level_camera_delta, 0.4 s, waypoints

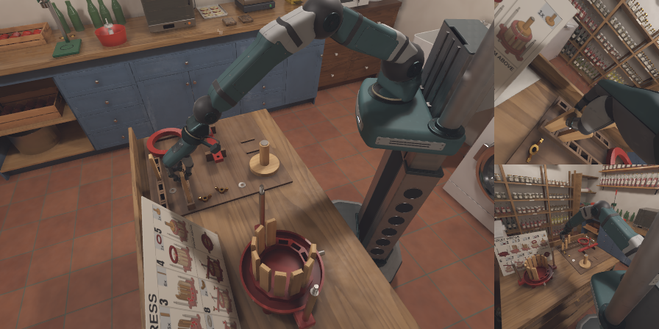R -227 622 561, -1 100 1, -94 0 -33, 0, tips 15 36 124, 16 59 125, 6 44 67. Base. Camera 774, -3 71 70, 100 5 0

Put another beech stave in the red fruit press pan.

R550448490498500495499t500506499i501495499m500500497 B500500500
